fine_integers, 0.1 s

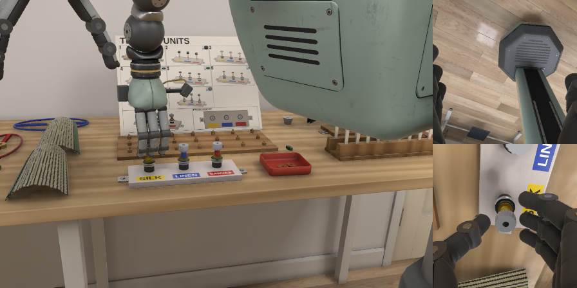R 527 35 72, -1 1 -100, -98 20 1, 30, tips 0 -25 145, 23 23 147, 0 23 146, -23 23 146. L 360 245 282, 0 0 -100, 0 -100 0, 126, tips 0 76 145, 23 -74 147, 0 -74 147, -23 -74 147. Base. Camera -178 380 356, 76 -56 -34, -59 -81 2
52748,3532,7201,19901,-24284,-164,3046,0,-2487,14475,2303,2278,14660,0,2329,14621,-2303,2287,14643,36041,24528,28241,31405,20,-31,12610,0,7574,14486,2303,-7409,14653,0,-7409,14653,-2303,-7409,14653,0,0,0

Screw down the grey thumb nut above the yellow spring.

52685,3517,7157,25369,-18539,-143,3040,0,-2461,14475,2303,2242,14669,0,2342,14615,-2303,2300,14637,36019,24540,28232,31413,17,-19,12610,0,7576,14485,2303,-7410,14652,0,-7410,14652,-2303,-7410,14652,-12,-3,0
